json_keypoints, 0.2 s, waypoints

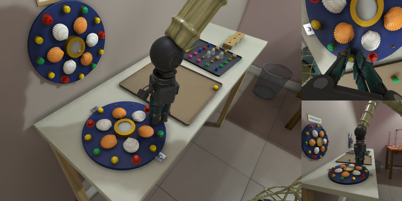R 734 -17 39, 0 1 -100, 65 -76 0, 20. Base. Camera 630 418 523, 21 -70 -69, -93 -35 6
{"arm": {"points": [733.6, -17.3, 158.9, 720.7, -1.3, 39.0, 746.9, -31.8, 38.9]}, "base": [0.0, 0.0, 0.000]}

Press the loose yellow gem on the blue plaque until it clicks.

{"arm": {"points": [732.6, -17.2, 168.1, 719.9, -1.3, 48.2, 746.1, -31.7, 48.1]}}
